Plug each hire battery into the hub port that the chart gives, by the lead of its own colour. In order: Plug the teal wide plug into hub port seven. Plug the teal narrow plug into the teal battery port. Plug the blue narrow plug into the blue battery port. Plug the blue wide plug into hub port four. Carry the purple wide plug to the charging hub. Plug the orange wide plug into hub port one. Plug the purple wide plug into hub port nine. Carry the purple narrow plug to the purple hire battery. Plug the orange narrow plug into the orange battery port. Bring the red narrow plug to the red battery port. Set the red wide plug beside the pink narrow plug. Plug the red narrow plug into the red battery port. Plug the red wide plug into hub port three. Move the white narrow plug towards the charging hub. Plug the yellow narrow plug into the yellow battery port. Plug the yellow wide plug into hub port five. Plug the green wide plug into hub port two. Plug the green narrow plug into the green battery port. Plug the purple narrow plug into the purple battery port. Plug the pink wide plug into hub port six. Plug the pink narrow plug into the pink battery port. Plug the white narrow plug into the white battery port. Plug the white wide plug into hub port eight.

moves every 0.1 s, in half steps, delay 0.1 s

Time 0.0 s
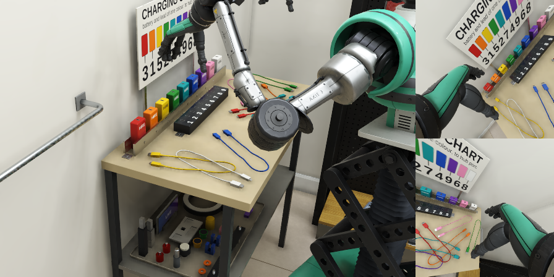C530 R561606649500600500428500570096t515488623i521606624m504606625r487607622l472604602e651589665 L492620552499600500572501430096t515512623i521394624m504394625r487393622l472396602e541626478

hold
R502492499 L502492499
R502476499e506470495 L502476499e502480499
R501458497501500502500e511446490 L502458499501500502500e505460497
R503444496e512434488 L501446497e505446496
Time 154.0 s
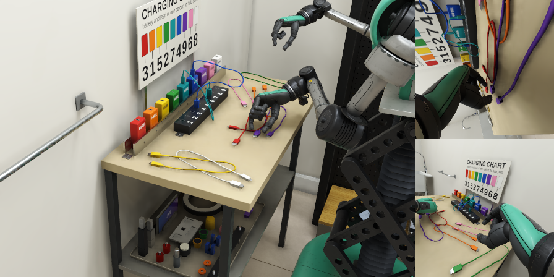C530 R573649676470579446410458490014t515527624i515567626m506544574r490540566l478539560e676637660 L546683581466560427591500458013t515473624i515433625m507457574r490460566l479461559e590649521

L500516500
L500510500
L501508502
hold
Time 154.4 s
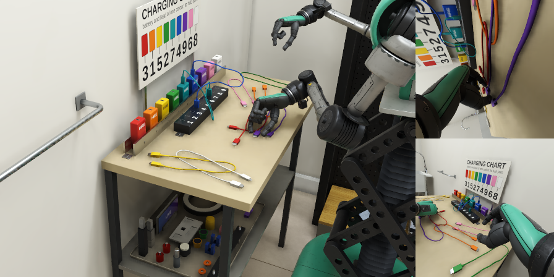C530 R573649676470579446410458490014t515527624i515567626m506544574r490540566l478539560e676637660 L546687581466560427591500458013t514473624i515433625m507457574r490460566l479461559e591649521

Lt502501500i501500500
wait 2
Lt502497500i500503500
L502506499t502495500i501505500
hold
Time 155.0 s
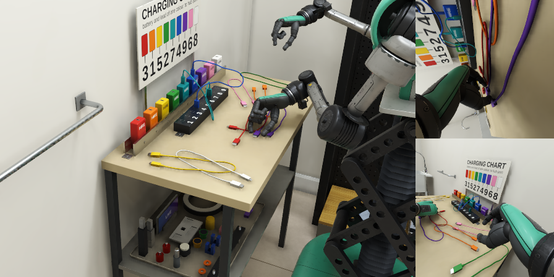C530 R573649676470579446410458490014t515527624i515567626m506544574r490540566l478539560e676637660 L546687581466560427591501458013t514474624i515433625m507457574r490460566l479461559e591649522

Lt501495500i501507500
Lt501495500
Lt501495500i501508499
Lt501495500i501510499
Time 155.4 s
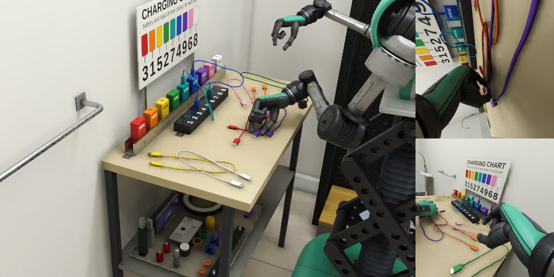C530 R573649676470579446410458490014t515527624i515567626m506544574r490540566l478539560e676637660 L546686581465560428591501457007t514468624i515434627m507457574r490460566l479461559e591649522

Lt501495500i502511499
Lt501495500i502511499
Lt501494499i502513497
Lt502483494i504524492m500499498r500500498l500500498
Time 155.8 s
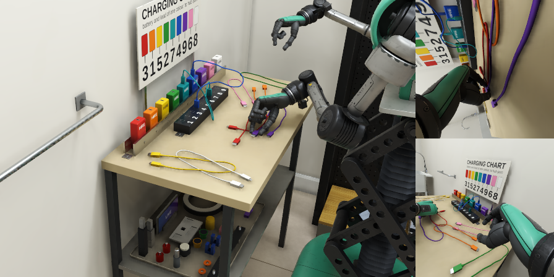C530 R573649676470579446410458490014t515527624i515567626m506544574r490540566l478539560e676637660 L546686582465560428590501457003t514465625i515436628m507457574r490460566l479461559e591649522

Lt503473489i506534486m500500497r500500497
L503506497t504471487i507536484m500500497r500500497l501500497
L503498497m500500497r500500497
L503490497m500500497r500500497l501499498
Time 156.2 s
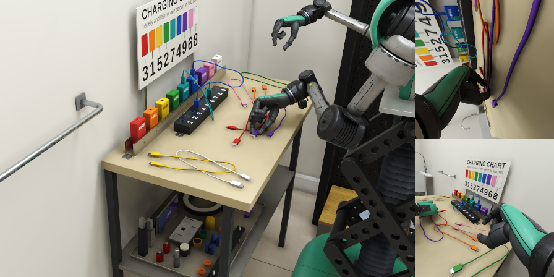C530 R573649676470579446410458490014t515527624i515567626m506544574r490540566l478539560e676637660 L546686582465560428590501457000t514462624i515438627m507457571r490460563l479461557e591649522

L499482498m500500497r500500497l500500498
L499478498t503479492i505528489m500500497r500500497l500500498
L499474498t502486495i503521493m500500497l500500498
L500470500m500500497r500499497l500499498
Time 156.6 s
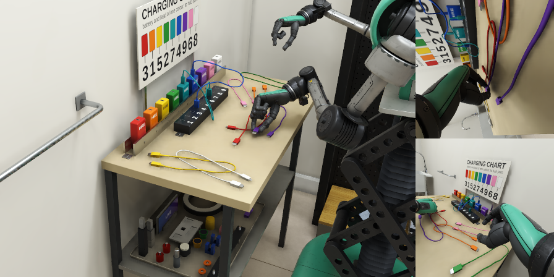C530 R573649676470579446410458490014t515527624i515567626m506544574r490540566l478539560e676637660 L547683581466560428590500457001t514463625i515439627m507456567r490460559l479460554e591649521

L500480500m500500497l500499498
L500492500t502484495i503519494l500499498
hold
Lm500499499r499499499l500499499
hold
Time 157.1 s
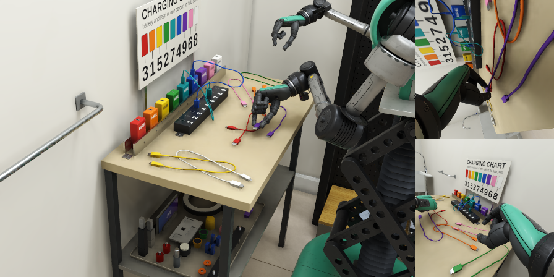C530 R573649676470579446410458490014t515527624i515567626m506544574r490540566l478539560e676637660 L547679581466560428590500457002t514465625i515440627m507456564r490459557l478459551e590648521

hold
L500486500502500499500r500498499
L500466500505500498500
L499440498509500496500e482492493
L500422500513500494500e487494499
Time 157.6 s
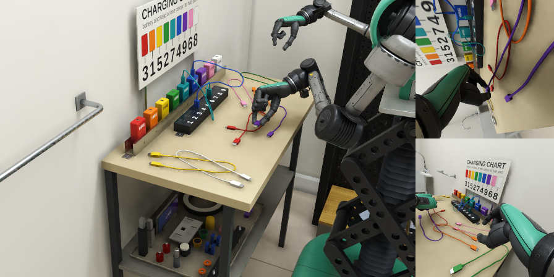C530 R573649676470579446410458490014t515527624i515567626m506544574r490540566l478539560e676637660 L547676581466562429590500457002t514465625i515440627m507455563r490457556l478458551e589648521

L499420507516500493500e504502509
L500430515521500489500t503480493i504521492e517506519
L503450527525498487500t503477492i504524491
L503470536529498487500t503479493i504522492m500500499
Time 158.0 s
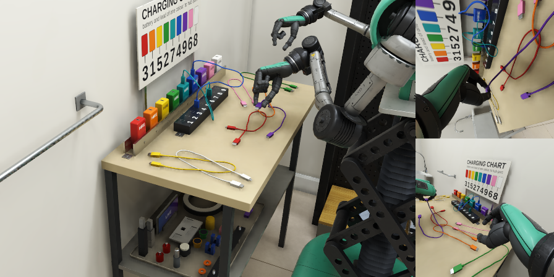C530 R573649676470579446410458490014t515527624i515567626m506544574r490540566l478539560e676637660 L547663582469570436590500457002t514465625i515440627m507455563r490457556l478458551e589648522

L501482541533498486500t502483494i502518494
L501484541535500485500i503518494
L497484543535500485500
L491486545535500485500
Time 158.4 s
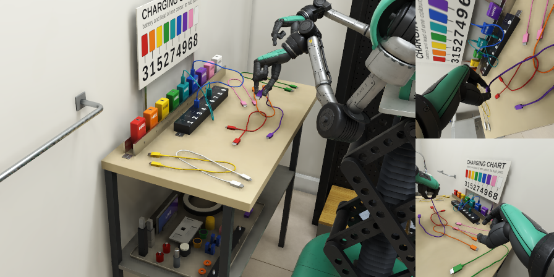C530 R573649676470579446410458490014t515527624i515567626m506544574r490540566l478539560e676637660 L547656592479587456591500458002t514465625i515440627m507455562r490457556l478458551e593649527

L484488548535498485500e502496519
L477488552536500487500t502481494i502520493e479488511
L471488554534500487500t503481494e463484505
L469488553535500485500t503479493i503522492e457480501
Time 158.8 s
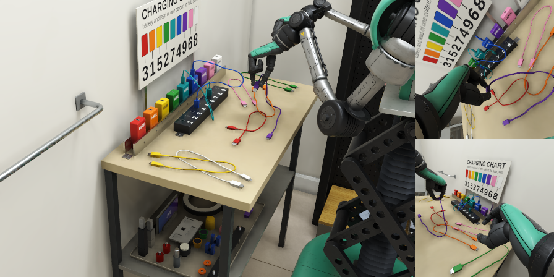C530 R573649676470579446410458490014t515527624i515567626m506544574r490540566l478539560e676637660 L545654602489596476591500459002t514465625i516440627m507455562r490457556l478458551e592647531

L467488554535500485500t504476491i505525491e456478500
L463488555536498487500t504473489i505527489e455476498
L457490560536498487500t504471488i506530487e456474500
L449490564535500485500t504469486i506532485e452470501
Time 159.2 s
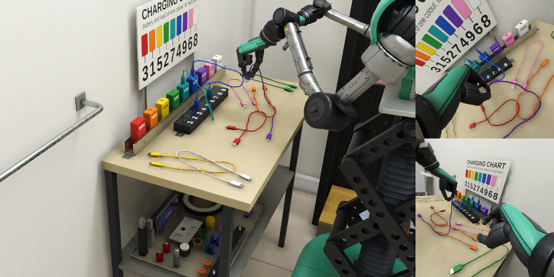C530 R573649676470579446410458490014t515527624i515567626m506544574r490540566l478539560e676637660 L538652616501600504591501459002t514465625i515440627m507455562r490457556l478458551e583643532

L442490567535500485500e448462501
L437490567536500487500t505470487e445456500
L436492567536498487500e446450502
L438496564536498487500e461458511
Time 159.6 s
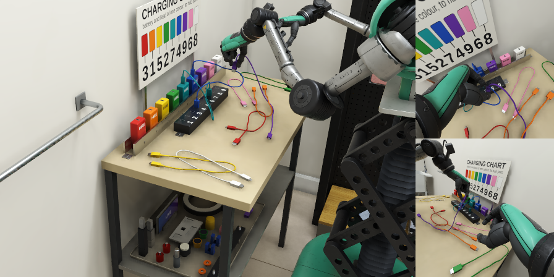C530 R573649676470579446410458490014t515527624i515567626m506544574r490540566l478539560e676637660 L527650631511595528591501460002t513465625i516440627m507455562r490457556l478458551e572635533

L446506552530498489500e484474518
L460518539525500491500e499490518
L477536523517500495500
L489550509510498498500
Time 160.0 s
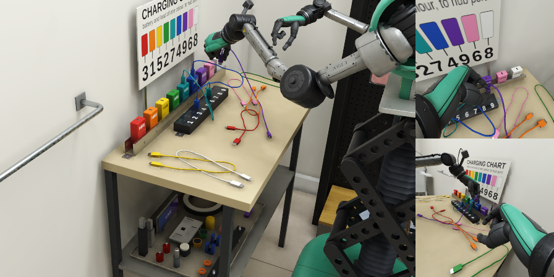C530 R573649676470579446410458490014t515527624i515567626m506544574r490540566l478539560e676637660 L517650644520586548592501460002t514465625i516440627m507455562r490457556l478458551e568628536

L496558502506498499500
L499558498505500498500t504477491i504526489
L501556497505500498500t502484495i502519493
L499550498t503484495
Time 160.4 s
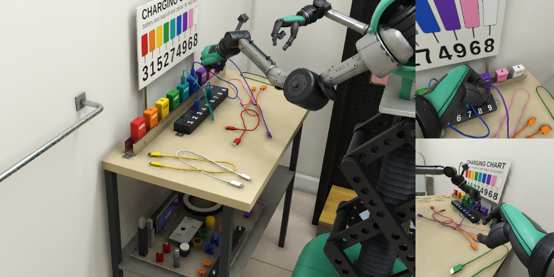C530 R573649676470579446410458490014t515527624i515567626m506544574r490540566l478539560e676637660 L515661645521582553592501461002t514465625i516440627m507455562r490457556l478458551e570631536

L500538500503500501500
L500524500502500499500i503519494
L501512497
hold
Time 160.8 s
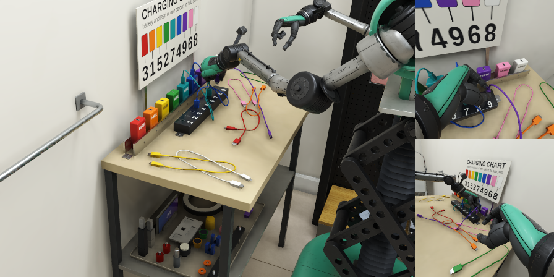C530 R573649676470579446410458490014t515527624i515567626m506544574r490540566l478539560e676637660 L515670645522581555592502461003t514466625i515440627m507455562r490457556l478458551e572633536

L499500498
hold
hold
hold
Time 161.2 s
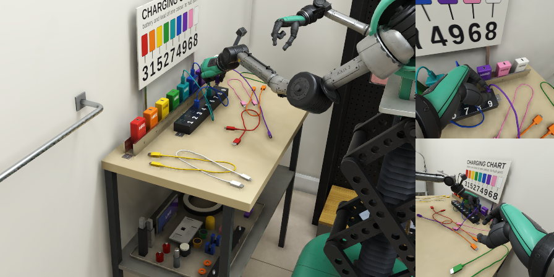C530 R573649676470579446410458490014t515527624i515567626m506544574r490540566l478539560e676637660 L515670645522581555592501461003t514466625i515440627m507455562r490457556l478458551e572633536

hold
hold
hold
hold
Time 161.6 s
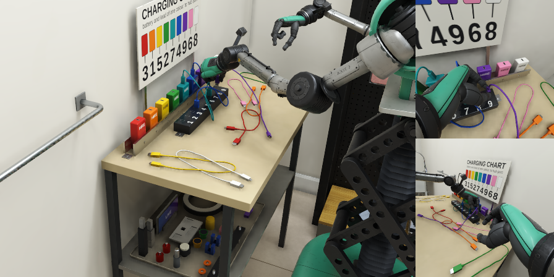C530 R573649676470579446410458490014t515527624i515567626m506544574r490540566l478539560e676637660 L515670645522581555592501461003t514466625i515440627m507455562r490457556l478458551e572633536

hold
hold
hold
L498510501504496494500
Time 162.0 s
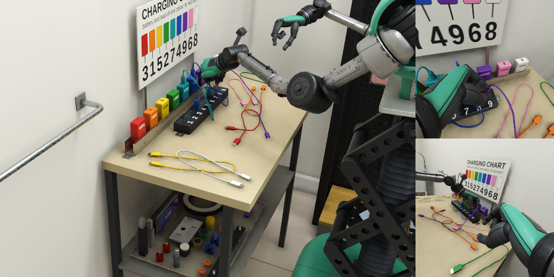C530 R573649676470579446410458490014t515527624i515567626m506544574r490540566l478539560e676637660 L515670645522581555592501461003t514466625i515440627m507455562r490457556l478458551e572633536

L497518499507492486500
L498518501
L500514500t503482494i504521493
L500514500502502499500t503479493i504523491
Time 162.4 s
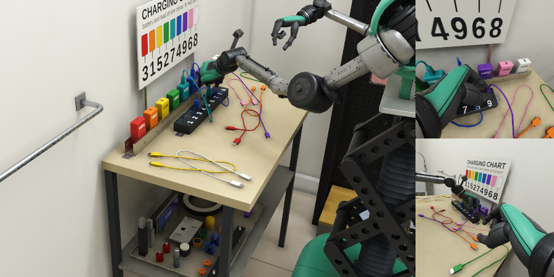C530 R573649676470579446410458490014t515527624i515567626m506544574r490540566l478539560e676637660 L515672645525578558593497464003t514466625i515440627m507455562r490457556l478458551e573633537

L501516497502506499500t503476491i504526489
L500516500501506497500t503474490i504528488
L502518504501506497500t504471488i506530486
L503516503t505469487i505533485
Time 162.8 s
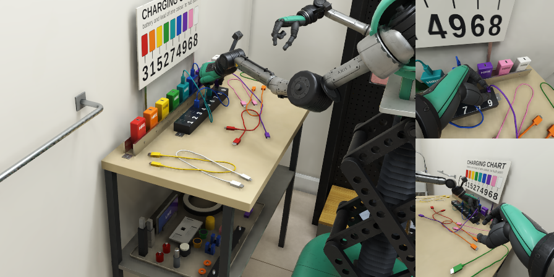C530 R573649676470579446410458490014t515527624i515567626m506544574r490540566l478539560e676637660 L514673645526578557592497462002t513466625i517441627m507455562r490457555l479458550e572632538

L503518497
L503518497499502498500i506532485
L503518497
hold
